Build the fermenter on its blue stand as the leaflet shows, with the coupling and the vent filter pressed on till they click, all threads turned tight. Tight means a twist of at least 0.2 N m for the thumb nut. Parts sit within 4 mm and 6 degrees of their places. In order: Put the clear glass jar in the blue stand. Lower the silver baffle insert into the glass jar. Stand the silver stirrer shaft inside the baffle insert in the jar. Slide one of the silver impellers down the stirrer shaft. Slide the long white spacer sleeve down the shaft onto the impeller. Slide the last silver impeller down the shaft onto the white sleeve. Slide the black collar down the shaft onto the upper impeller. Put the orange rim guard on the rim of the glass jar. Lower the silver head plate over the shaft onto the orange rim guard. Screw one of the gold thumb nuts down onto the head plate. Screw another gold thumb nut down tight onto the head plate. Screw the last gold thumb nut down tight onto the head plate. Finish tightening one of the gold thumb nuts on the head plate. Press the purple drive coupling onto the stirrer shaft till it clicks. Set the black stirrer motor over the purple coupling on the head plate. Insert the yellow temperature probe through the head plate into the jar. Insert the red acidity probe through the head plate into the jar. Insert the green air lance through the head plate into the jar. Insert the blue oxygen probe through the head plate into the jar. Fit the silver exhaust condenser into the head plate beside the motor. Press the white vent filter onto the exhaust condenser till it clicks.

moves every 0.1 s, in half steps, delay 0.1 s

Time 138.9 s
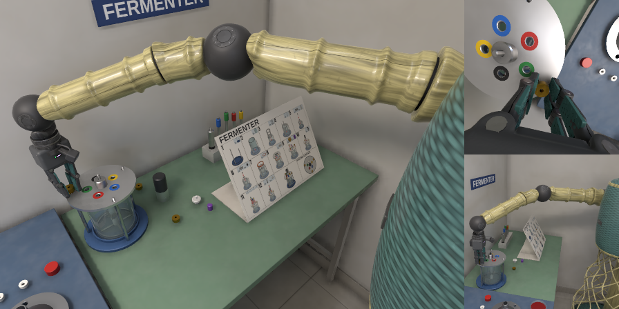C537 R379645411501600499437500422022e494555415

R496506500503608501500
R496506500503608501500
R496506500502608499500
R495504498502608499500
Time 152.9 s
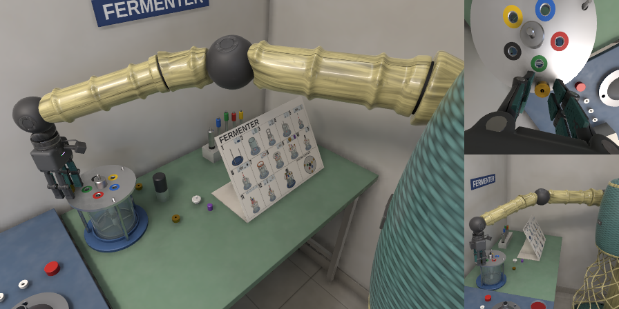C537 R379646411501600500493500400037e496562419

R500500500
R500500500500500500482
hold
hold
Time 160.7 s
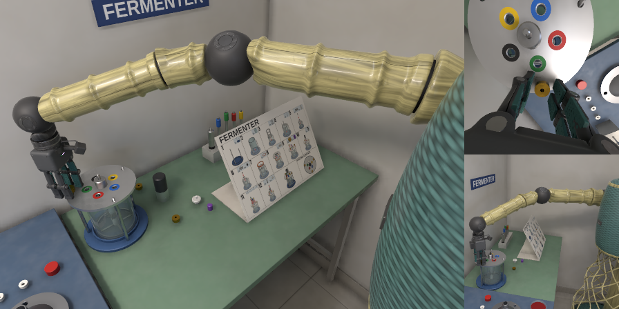C537 R379646411501600500490500400037e495560418

Re508544516
R500500500500500500481
Re508546516
hold
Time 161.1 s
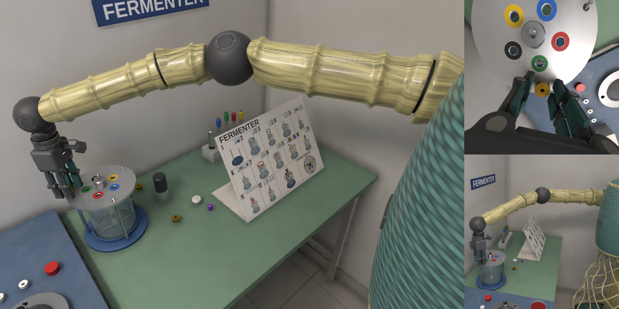C537 R379646411501600500493500400031e495560418

R500500500
hold
hold
hold
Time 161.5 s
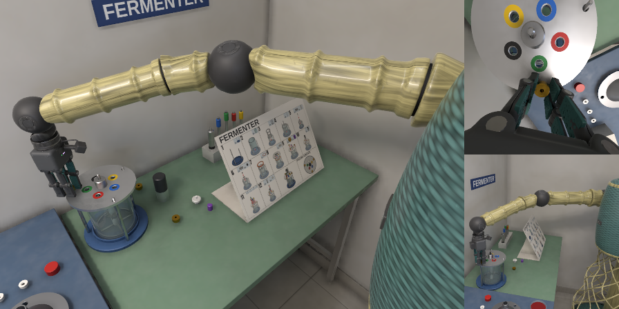C537 R379646411501600499493500400023e496565420

R500498500500544500500
R500498500500588500500
R500498500502604499500
R499498498502604499500
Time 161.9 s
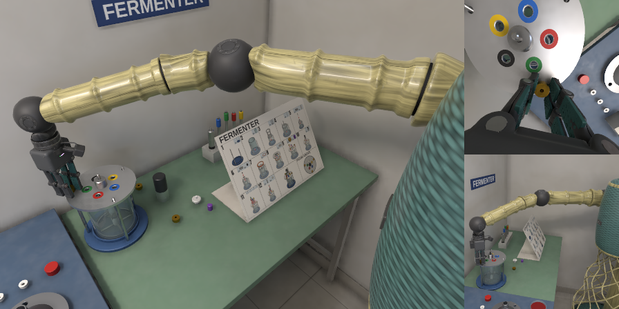C537 R379646411501600499463499407023e496564420

R499498498503604501500
R497498499503606501500
R497498499502606499500e495478482
R497498499500604500500
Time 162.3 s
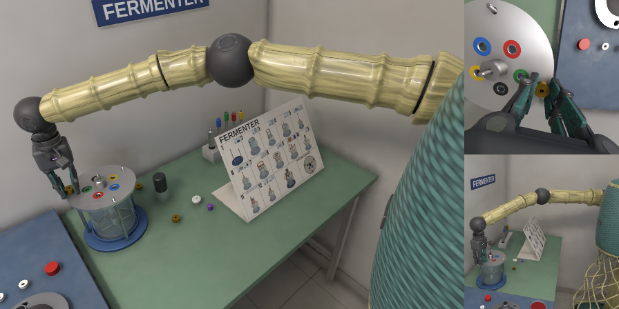C537 R379646411500600500412500452022e496561419

R497496499500604500500
R496496497502604499500
R496496497503604501500e496490491
R495496498501606502500
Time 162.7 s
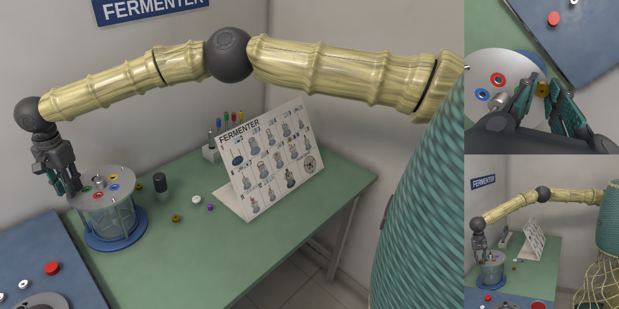C537 R379647412501600499407501537022e495557416

R495496498499604503500
R495496498501606502500
R495496498501606502500e496490493
R495496498501606502500
